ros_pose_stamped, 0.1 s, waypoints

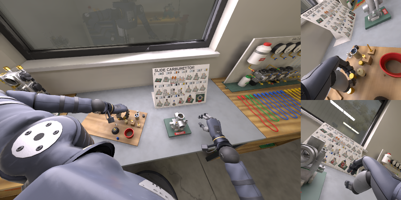R 562 -51 73, 52 49 -70, 64 31 70, 23, tips 15 28 124, 23 65 125, 6 66 125, -10 41 66, -22 39 59. L 335 394 34, 0 0 -100, -95 30 0, 10, tips 15 -34 124, 24 -60 126, 5 -58 125, -10 -40 60, -21 -39 54. Base. Head 32 48. Camera 117 43 631, 56 36 -74, 54 -84 0
right_pose: {position: {x: 0.5620, y: -0.0513, z: 0.0726}, orientation: {x: 0.455, y: 0.802, z: 0.369, w: 0.116}}
right_gripper: {position: 0.0230}
right_thumb: {thumb_x: 0.0149, thumb_y: 0.0278, thumb_z: 0.1241}
right_index: {index_x: 0.0233, index_y: 0.0654, index_z: 0.1252}
right_middle: {middle_x: 0.0060, middle_y: 0.0661, middle_z: 0.1251}
right_ring: {ring_x: -0.0099, ring_y: 0.0405, ring_z: 0.0661}
right_little: {little_x: -0.0216, little_y: 0.0386, little_z: 0.0592}
left_pose: {position: {x: 0.3345, y: 0.3944, z: 0.0339}, orientation: {x: 0.590, y: -0.808, z: 0.000, w: 0.001}}
left_gripper: {position: 0.0103}
left_thumb: {thumb_x: 0.0149, thumb_y: -0.0337, thumb_z: 0.1238}
left_index: {index_x: 0.0238, index_y: -0.0597, index_z: 0.1257}
left_middle: {middle_x: 0.0055, middle_y: -0.0583, middle_z: 0.1251}
left_ring: {ring_x: -0.0096, ring_y: -0.0396, ring_z: 0.0598}
left_little: {little_x: -0.0210, little_y: -0.0394, little_z: 0.0538}
base: {forward: 0.0000, left: 0.0000, turn_left: 0.000}
head: {pan: 0.566, tilt: 0.838}

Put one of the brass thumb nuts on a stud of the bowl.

right_pose: {position: {x: 0.5626, y: -0.0514, z: 0.0729}, orientation: {x: 0.455, y: 0.802, z: 0.369, w: 0.116}}
right_gripper: {position: 0.0228}
right_thumb: {thumb_x: 0.0150, thumb_y: 0.0275, thumb_z: 0.1242}
right_index: {index_x: 0.0234, index_y: 0.0647, index_z: 0.1248}
right_middle: {middle_x: 0.0060, middle_y: 0.0654, middle_z: 0.1250}
right_ring: {ring_x: -0.0101, ring_y: 0.0399, ring_z: 0.0655}
right_little: {little_x: -0.0213, little_y: 0.0385, little_z: 0.0591}
left_pose: {position: {x: 0.3343, y: 0.3944, z: 0.0529}, orientation: {x: 0.590, y: -0.808, z: -0.001, w: 0.001}}
left_gripper: {position: 0.0000}
left_thumb: {thumb_x: 0.0170, thumb_y: -0.0509, thumb_z: 0.1176}
left_index: {index_x: 0.0220, index_y: -0.0498, index_z: 0.1226}
left_middle: {middle_x: 0.0053, middle_y: -0.0515, middle_z: 0.1218}
left_ring: {ring_x: -0.0097, ring_y: -0.0397, ring_z: 0.0584}
left_little: {little_x: -0.0210, little_y: -0.0404, little_z: 0.0518}
head: {pan: 0.555, tilt: 0.838}
